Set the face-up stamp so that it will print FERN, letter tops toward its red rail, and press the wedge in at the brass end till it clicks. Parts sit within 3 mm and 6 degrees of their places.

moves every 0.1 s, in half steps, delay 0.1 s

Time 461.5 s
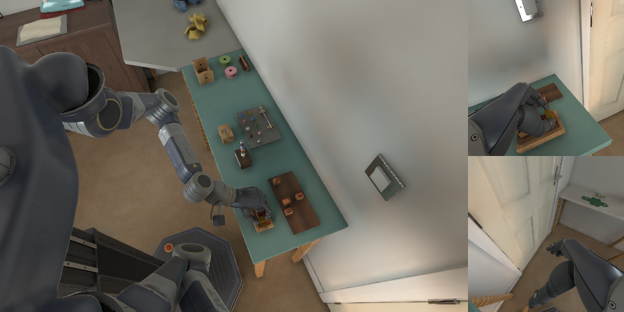C560 R519657230530587538549520415096t515488623i521606624m504606625r487607622l472604602e456666269 L503700307530590469407521470008t515471624i516439625m507455562r490458556l478458551e426655385

L498498500
L498500502500498500500
L499502504500496500500
L499506504500494498500
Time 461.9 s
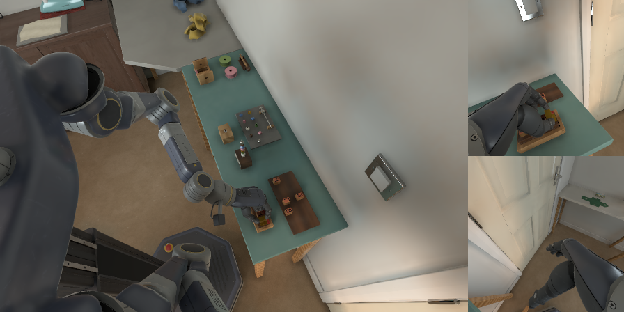C560 R519657230530587538549520415096t515488623i521606624m504606625r487607622l472604602e456666269 L503701308530590470407520468008t515471624i516439625m507455562r490458556l478458551e426655385

L499508504
L498508502500500500500
L496504499500500502500
L494502497499500504500
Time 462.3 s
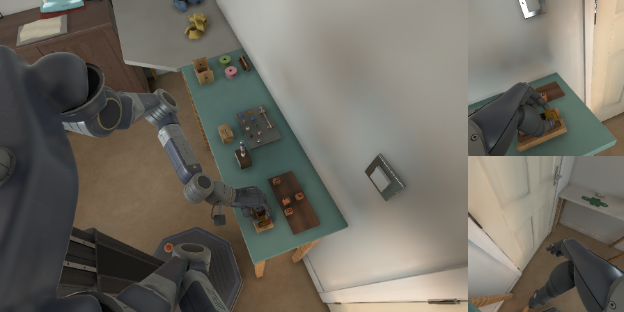C560 R519657230530587538549520415096t515488623i521606624m504606625r487607622l472604602e456666269 L502703308531590470408520467008t515471624i516439625m507455562r490458556l478458551e425655384

L498502500496500513500
L504504501493500521500
L506504501491500523500
L506504503493500521500
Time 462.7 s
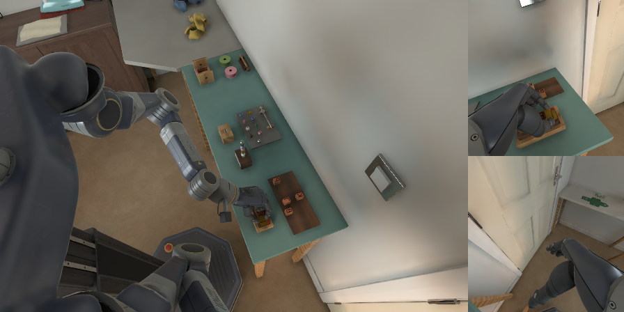C560 R519657230530587538549520415096t515488623i521606624m504606625r487607622l472604602e456666269 L503703308521592466406509466008t515470624i516439625m507455562r490458556l478458551e427655385

L504502501496500513500
L500502500
hold
hold
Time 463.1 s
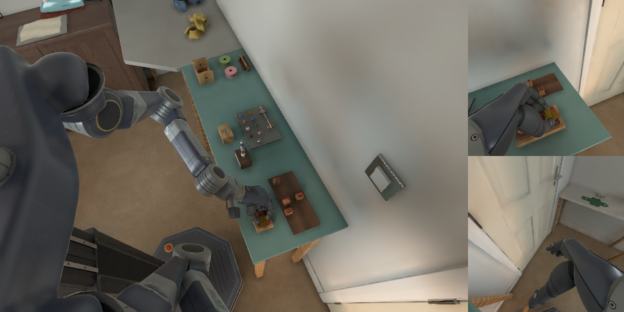C560 R519657230530587538549520415096t515488623i521606624m504606625r487607622l472604602e456666269 L503704309513592464406500466008t515470624i516439625m507455562r490458556l478458551e429654385

L498500498502500502500t501491498i501508498
Lt499500500i500501500
Lt500502500i500499500
Lt500503500i500498500
